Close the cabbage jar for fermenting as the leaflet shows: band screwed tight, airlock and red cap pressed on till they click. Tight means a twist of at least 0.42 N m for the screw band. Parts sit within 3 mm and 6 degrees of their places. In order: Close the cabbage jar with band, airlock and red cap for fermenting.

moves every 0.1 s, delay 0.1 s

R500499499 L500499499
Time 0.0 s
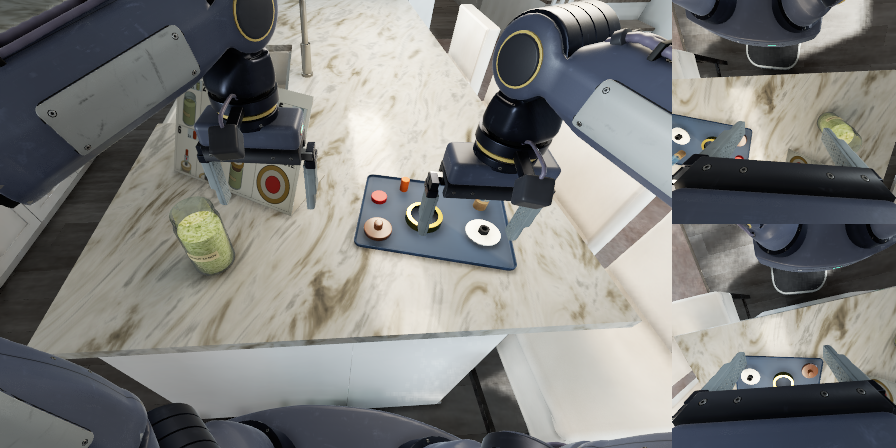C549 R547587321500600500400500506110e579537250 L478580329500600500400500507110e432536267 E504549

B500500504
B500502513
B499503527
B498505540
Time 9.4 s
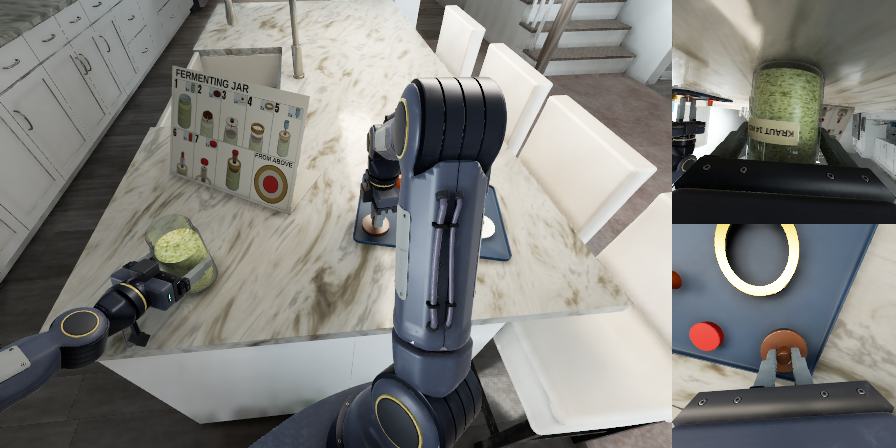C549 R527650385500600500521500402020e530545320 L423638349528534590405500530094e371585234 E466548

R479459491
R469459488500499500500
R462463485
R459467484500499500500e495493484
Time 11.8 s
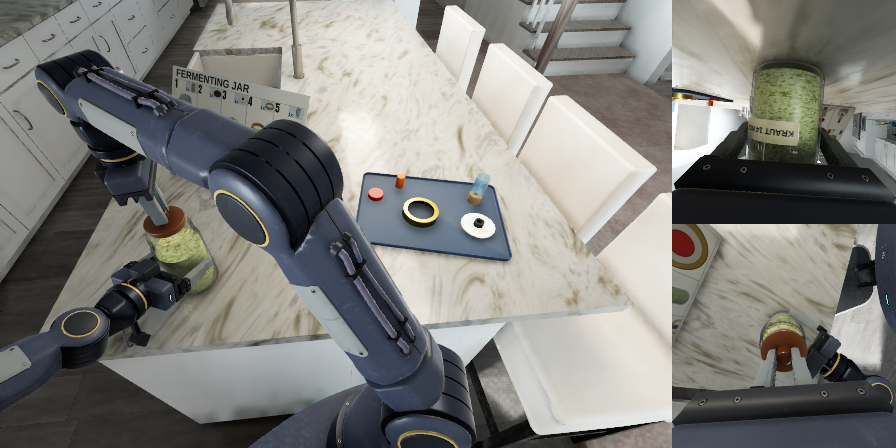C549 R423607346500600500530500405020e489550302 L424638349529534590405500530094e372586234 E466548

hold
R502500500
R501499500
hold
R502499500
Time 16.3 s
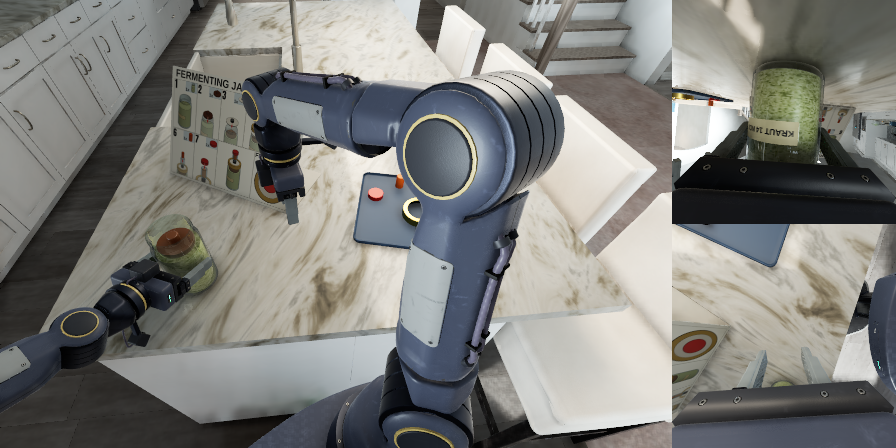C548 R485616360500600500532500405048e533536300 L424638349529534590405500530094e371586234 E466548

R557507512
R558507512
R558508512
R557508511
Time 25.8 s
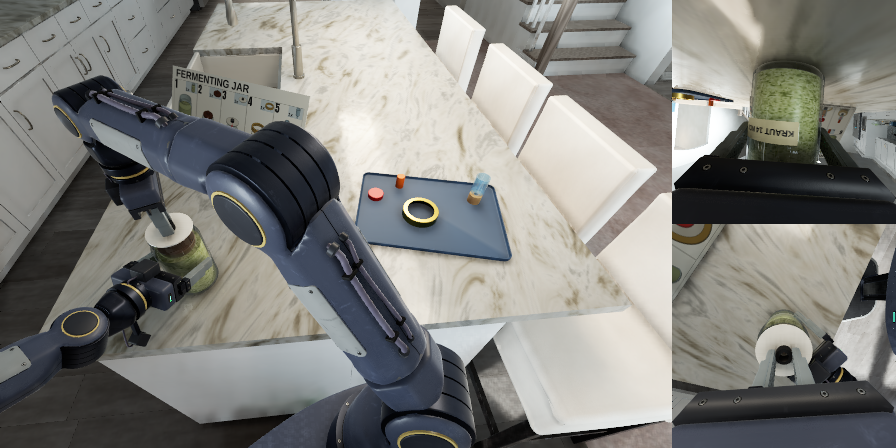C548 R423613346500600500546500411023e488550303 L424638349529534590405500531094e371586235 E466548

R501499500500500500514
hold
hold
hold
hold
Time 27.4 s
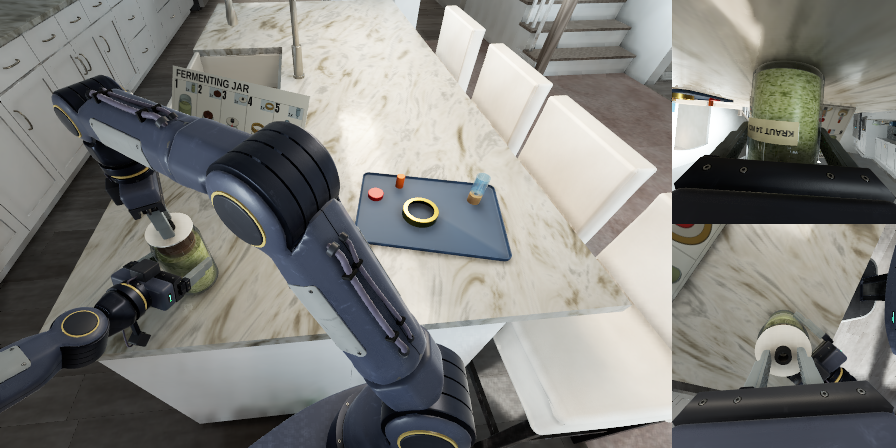C548 R423613346500600500546500411037e489549303 L424638349529534590405500531094e371586234 E466548

R519471506500500500540
R534470512500500500540
R546481516500500500540
R554489518500500500540
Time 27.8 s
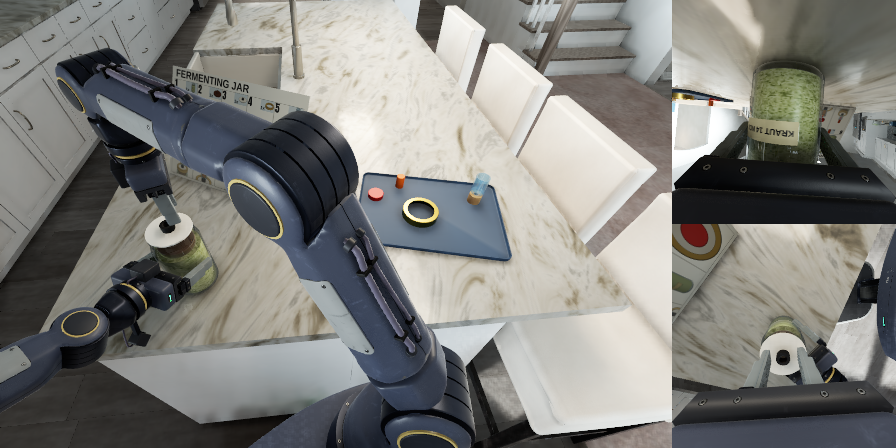C548 R433604350500600500546500411051e498545303 L424638349529534589405500531094e372586235 E466548

R557495519500500500540e536486499
R555499519500500500537
R554501519
R557504520
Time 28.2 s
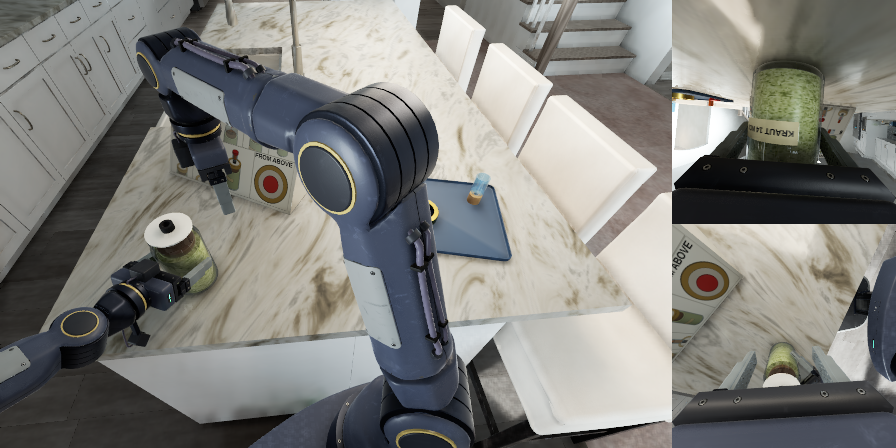C548 R455602358499600500546500411094e514539303 L424638349529534589405500531094e371586234 E466548

R556506519
R555507518
R555508518
R555509519
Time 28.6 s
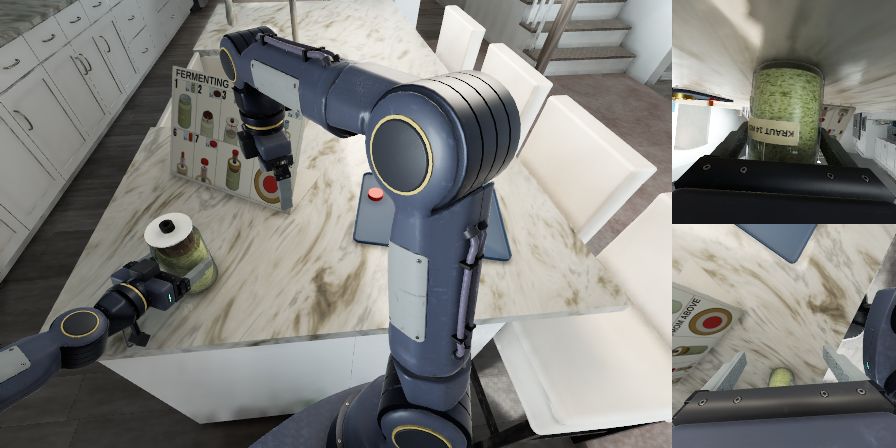C549 R478605367499600500546500411110e527538304 L424638349529534590405500530094e371586234 E466548

R553510519
R554512518500499499500e514501502
R553513517e510501502
R554515518
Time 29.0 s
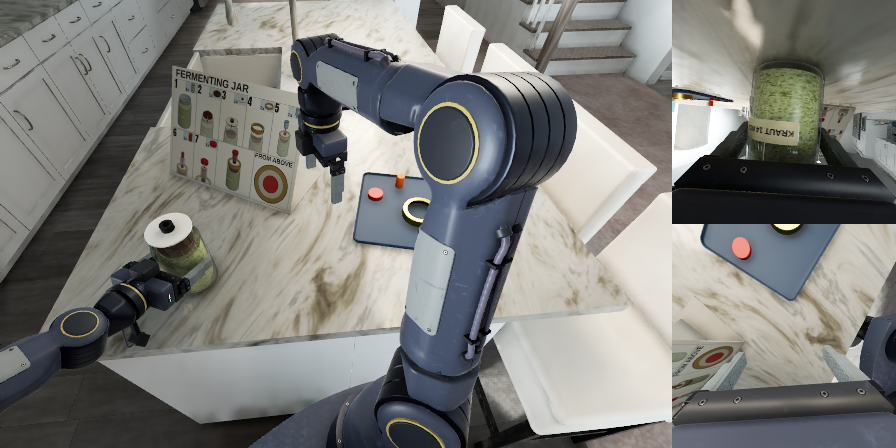C549 R500610375500600500547500412110e534538305 L424638349529534590405500530094e371586234 E466548

R553516519
R552517518
R552518518501500500500
R552520517
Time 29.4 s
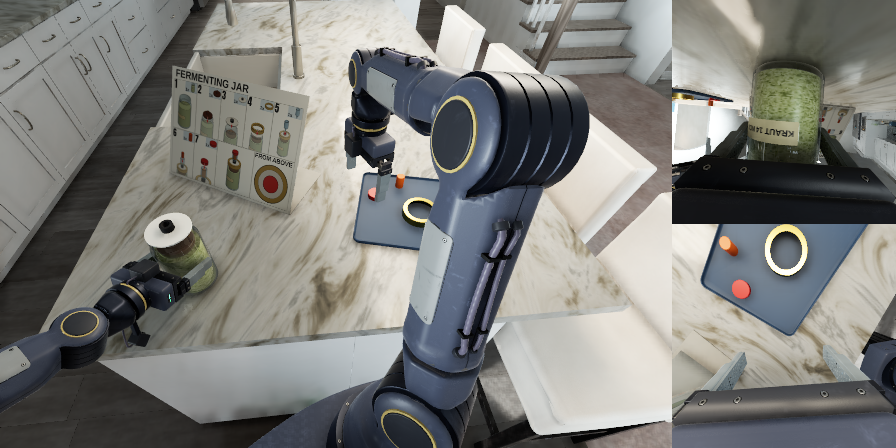C549 R522617383500600499547500412110e537540309 L424638349529534590405500530094e371586234 E466548

R550522517
R549526517
R547529516
R543533514
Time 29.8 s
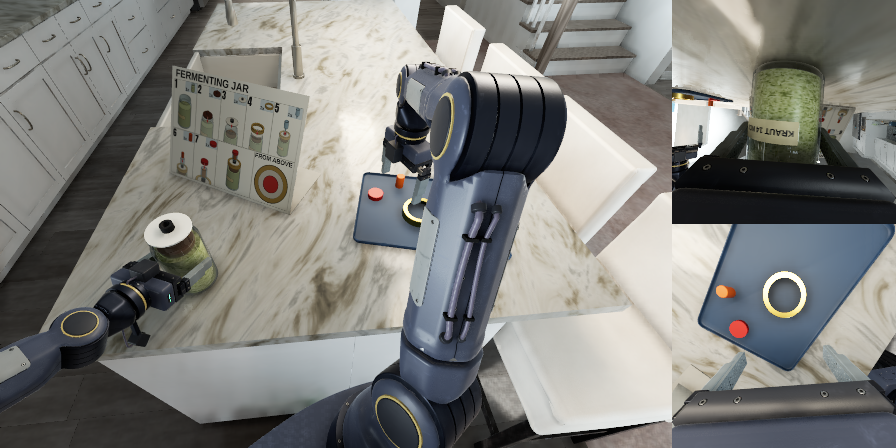C549 R543628390500600500547500412110e537544318 L424638349528534590405500530094e371586234 E466548

R538535512e499518528
R526534508
R515529504
R505519501
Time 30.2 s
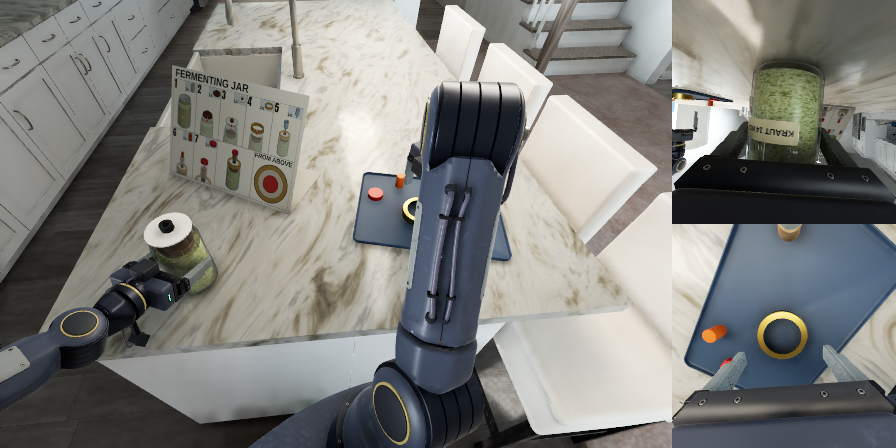C549 R556642395500600500547500412110e538550327 L423638349528534590405500530094e371585234 E466548

R502508500
R500501499
hold
R500499499
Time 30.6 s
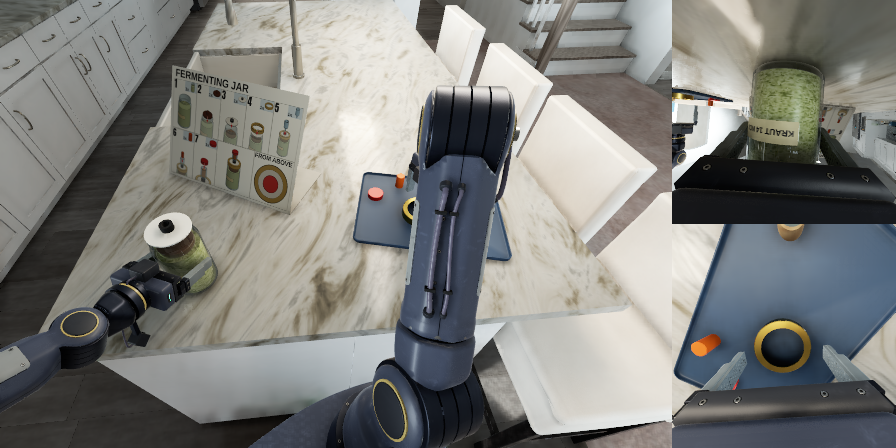C549 R557645396500600500547500412110e538551328 L423638349528534590405500530094e371585234 E466548

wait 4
R499499499
hold
hold
hold
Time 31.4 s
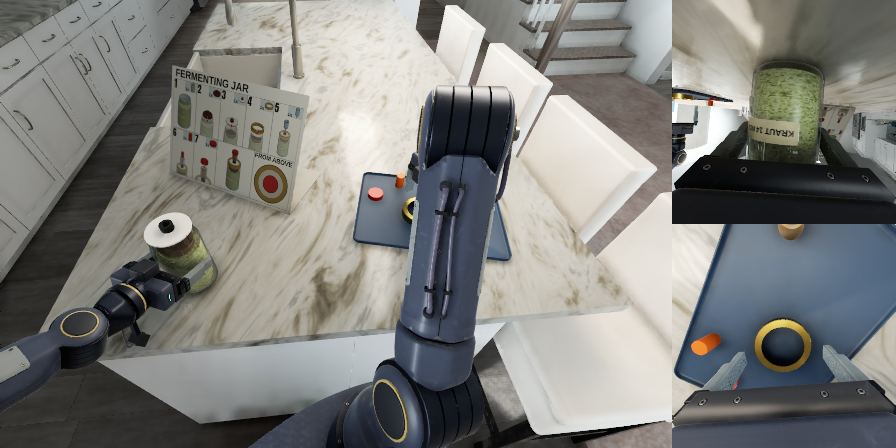C549 R557645396500600500547500412110e537551328 L424638349528534590405500530094e371585234 E466548

R500509500
R499518500
R499521500
R500516500
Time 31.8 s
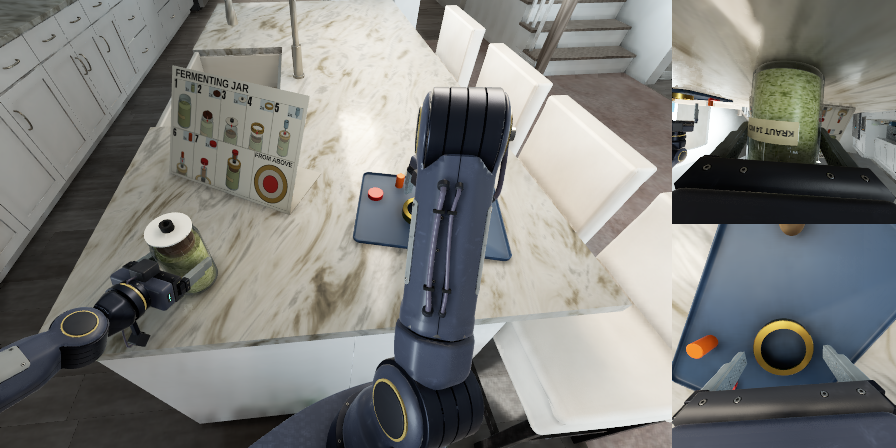C549 R557650396500600500547500412110e537553331 L423638349528534590405500530094e371586234 E466548

R500509500
hold
hold
R501499499500500500475
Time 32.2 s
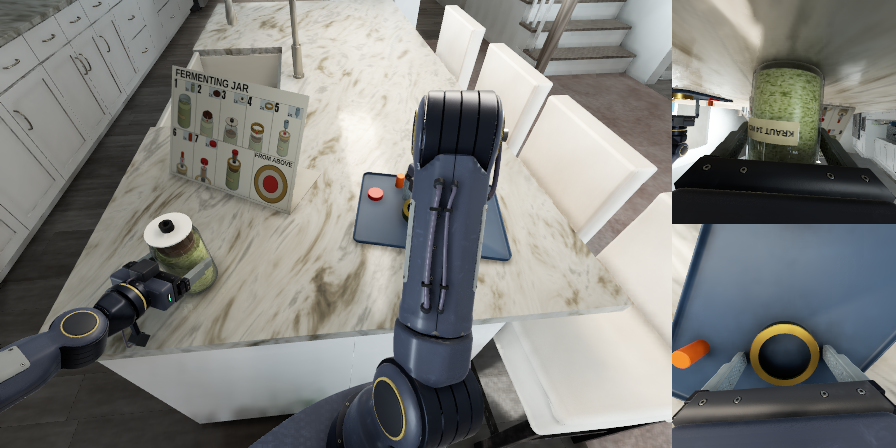C549 R556654396500600500547500412110e537554332 L424638349528534590405500530094e371585234 E466548

hold
hold
hold
hold
hold
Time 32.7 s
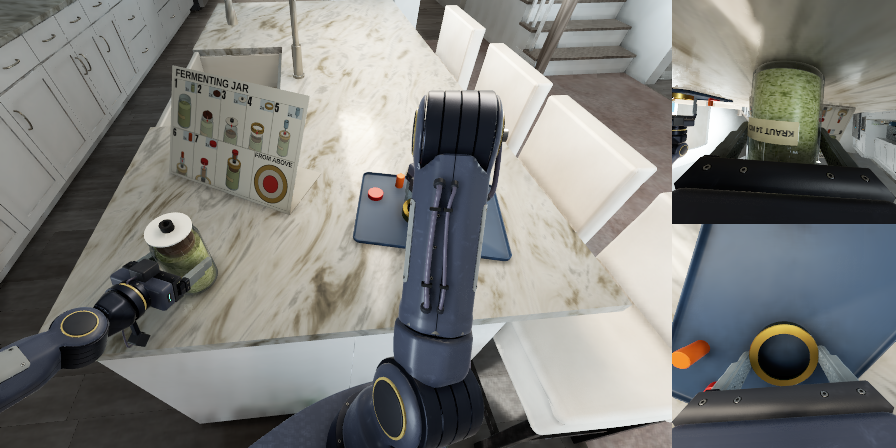C549 R557654396500600500547500412092e537554332 L424638349528534590405500530094e371585234 E466548

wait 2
R494483497500494500490
R487467494500488500500
R475460489500485500500
R464463485500484500500
